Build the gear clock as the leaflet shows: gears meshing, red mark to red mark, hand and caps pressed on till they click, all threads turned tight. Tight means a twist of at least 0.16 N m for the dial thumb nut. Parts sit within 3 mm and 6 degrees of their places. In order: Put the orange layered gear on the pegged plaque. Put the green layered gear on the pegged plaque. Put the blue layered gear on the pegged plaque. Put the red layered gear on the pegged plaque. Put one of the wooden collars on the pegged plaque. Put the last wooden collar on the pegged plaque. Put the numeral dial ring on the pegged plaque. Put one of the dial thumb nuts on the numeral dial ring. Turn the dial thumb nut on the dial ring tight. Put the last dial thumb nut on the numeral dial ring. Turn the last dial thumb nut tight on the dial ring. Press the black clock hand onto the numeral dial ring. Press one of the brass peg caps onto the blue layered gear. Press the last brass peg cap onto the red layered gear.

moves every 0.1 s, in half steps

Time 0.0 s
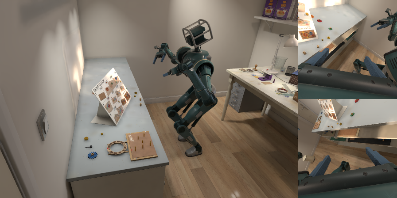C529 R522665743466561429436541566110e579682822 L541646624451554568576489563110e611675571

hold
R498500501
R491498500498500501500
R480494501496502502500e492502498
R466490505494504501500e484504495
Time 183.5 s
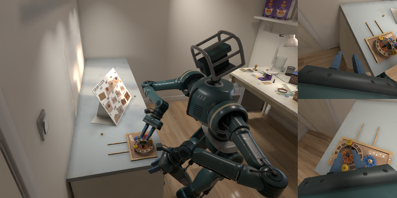C529 R495687477452571448427500568031e500655577 L504682414436574520530500595032e606643368

R477492576501510497500
R468502589501512497500
R463504597500512500500
R462506599500512500500e556478597
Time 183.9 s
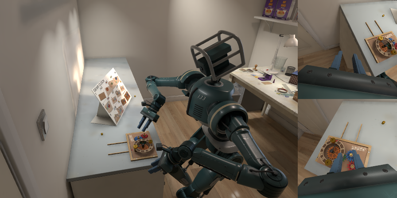C529 R488686496448571453433500574031e508652596 L504682414436574520530500595032e606643368

R462508599501514497500e560472586
R462506599501514497500
R464506599502514499500
R465506600502514499500
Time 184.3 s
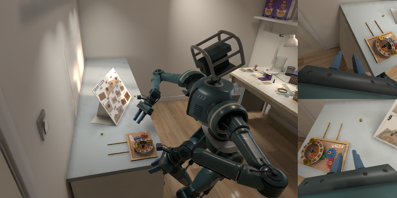C529 R480688518445572459441500581031e522647615 L504682414436574520530500595032e606643368

R465506600502514499500
R470506600499514498500
R473506603499514498500
R479506604502514499500
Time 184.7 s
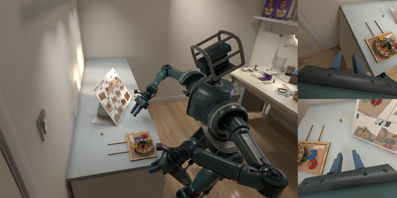C529 R473689540441573465449501586031e539641626 L504682414436574520530500595032e606643368

R484506606502514499500
R490506605502514499500
R496506607502514499500
R500506606499514498500
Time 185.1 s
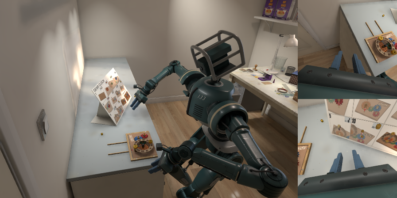C529 R470690564439574472459500591031e555634632 L504682414436574520530500595032e606643368

R505506606499514498500e566478510
R509506606502514499500
R513506604502514499500
R515508605502514499500
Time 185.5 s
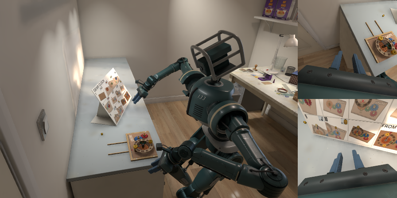C529 R472692588437574479469500595031e570628634 L504682414436574520530500595032e606643368

R514506606502514499500
R514506606501514497500
R514504606499512498500e537490496
R515506605500512500500e532498496
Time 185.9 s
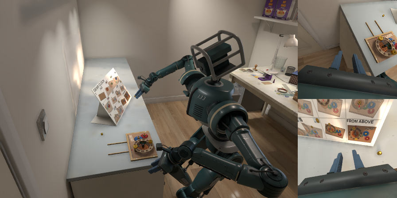C529 R475693611436575485479501598031e579624633 L504682414436574520530500595032e606643368

R514506603502514499500e526500498
R514506599502514499500
R511504580502510499500
R507504555502506499500
